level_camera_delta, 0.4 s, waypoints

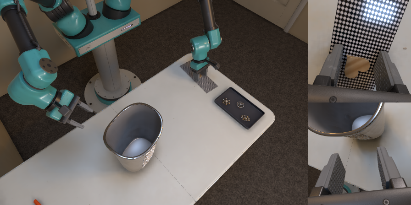R -229 650 358, 67 74 -11, -40 23 -89, 50. L 267 944 787, 19 95 -24, -77 0 -64, 49. Camera 963, 1 84 54, 100 -1 0

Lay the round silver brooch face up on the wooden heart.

R500500500 L500489500500500500508
